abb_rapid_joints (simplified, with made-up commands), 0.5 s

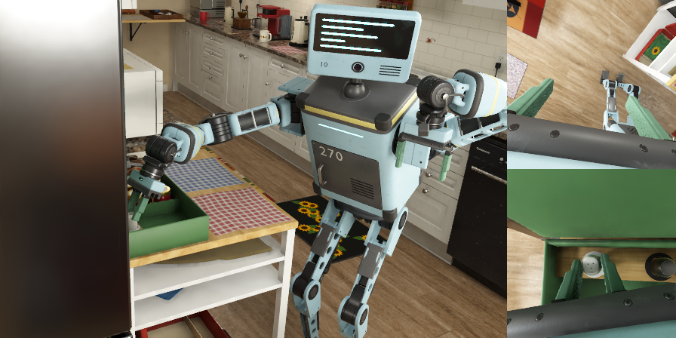R joints 104 22 -65 42 -124 69 -156, 778 -298 96, 49 -5 -87, -10 -99 0, 29. L joints 23 125 26 116 131 -93 36, 350 357 325, 0 0 -100, 0 -100 0, 110. Torso joints 424. Base. Camera 1654 837 848, -72 -57 -39, -64 76 6
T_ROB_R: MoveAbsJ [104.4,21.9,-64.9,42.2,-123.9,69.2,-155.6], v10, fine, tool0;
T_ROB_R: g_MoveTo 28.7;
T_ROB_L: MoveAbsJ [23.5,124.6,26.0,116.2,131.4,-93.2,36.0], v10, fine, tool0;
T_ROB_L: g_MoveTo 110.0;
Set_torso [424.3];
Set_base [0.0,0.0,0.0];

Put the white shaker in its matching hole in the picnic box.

T_ROB_R: MoveAbsJ [103.4,21.8,-65.2,41.9,-124.1,67.9,-155.5], v30, fine, tool0;
T_ROB_R: g_MoveTo 0.0;
